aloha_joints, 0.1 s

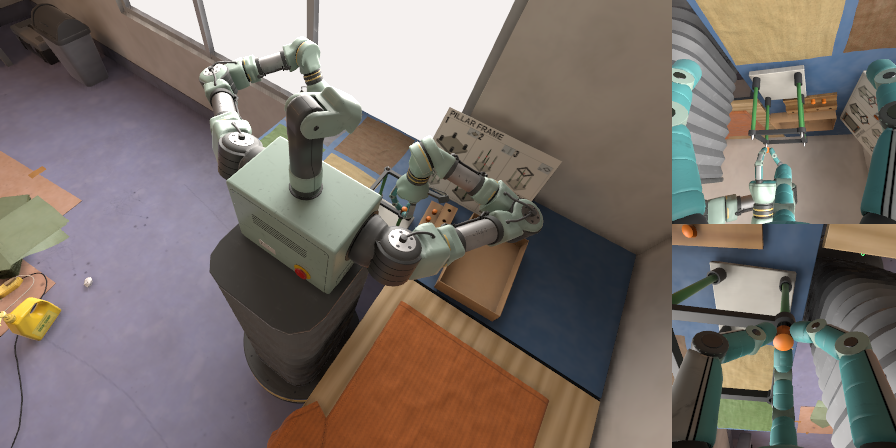R joints 78 36 -70 140 -137 135 75, 325 -141 1027, 0 0 -100, -92 39 0, 14, tips 0 -16 146, 14 7 146, -12 6 145. L joints 72 58 -63 103 -101 103 31, 453 231 1051, -10 -54 -84, 93 26 -27, 142, tips 0 82 147, 71 -41 147, -71 -41 147. Torso joints 418. Base. Camera -314 -267 1875, 47 26 -85, 58 -81 7
[1.258, 1.021, -1.096, 1.795, -1.760, 1.793, 0.545, 1.00, 0.000, 0.082, 0.147, 0.071, -0.041, 0.147, -0.071, -0.041, 0.147, 1.355, 0.630, -1.213, 2.441, -2.394, 2.352, 1.309, 0.10, 0.000, -0.016, 0.146, 0.014, 0.007, 0.146, -0.012, 0.006, 0.145, 0.418, 0.000, 0.000, 0.000]

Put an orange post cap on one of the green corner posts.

[1.258, 1.021, -1.096, 1.795, -1.759, 1.793, 0.545, 1.00, 0.000, 0.082, 0.147, 0.071, -0.041, 0.147, -0.071, -0.041, 0.147, 1.344, 0.631, -1.223, 2.443, -2.407, 2.345, 1.312, 0.00, 0.000, -0.011, 0.144, 0.011, 0.004, 0.145, -0.009, 0.004, 0.144, 0.418, 0.000, 0.000, 0.000]
